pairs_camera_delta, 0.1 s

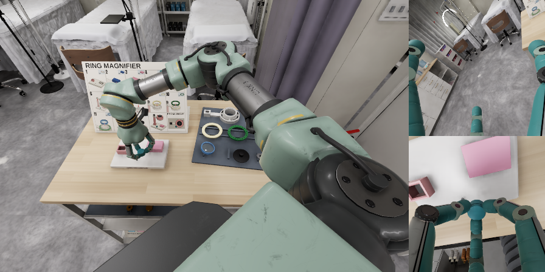R -232 55 669, -1 65 76, 70 54 -46, 20, tips 0 -18 145, 15 9 145, -16 8 145. L -516 351 94, -41 -62 67, 90 -17 40, 142, tips 0 82 147, 71 -41 147, -71 -41 147. Base. Head -40 49. Camera 1423, 0 -66 -75

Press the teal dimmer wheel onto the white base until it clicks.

R: position x=-31 y=+12 z=+13 rotation rx=-0.6 ry=+0.5 rz=+0.0 grip=-14 thumb thumb_x=+0 thumb_y=+12 thumb_z=-6 index index_x=-14 index_y=-9 index_z=-9 middle middle_x=+16 middle_y=-7 middle_z=-9 | L: position x=+0 y=+0 z=+0 rotation rx=+0.0 ry=-0.1 rz=+0.1 | base forward=+0 left=+0 turn_left=+0.0
